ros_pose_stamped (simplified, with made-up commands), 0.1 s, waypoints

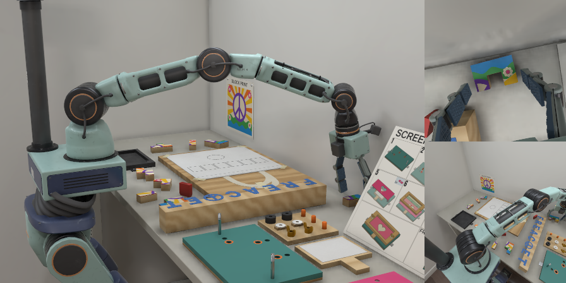R 696 -319 49, 22 2 -98, 6 -100 0, 97. Base. Camera -312 -1560 586, 40 88 -24, 91 -42 -1
pose: {position: {x: 0.6964, y: -0.3195, z: 0.0493}, orientation: {x: -0.994, y: -0.030, z: -0.109, w: 0.006}}
gripper: {position: 0.0971}
base: {forward: 0.0000, left: 0.0000, turn_left: 0.000}

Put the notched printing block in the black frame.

pose: {position: {x: 0.6971, y: -0.3198, z: 0.0344}, orientation: {x: -0.994, y: -0.030, z: -0.109, w: 0.005}}
base: {forward: -0.0002, left: 0.0000, turn_left: 0.000}
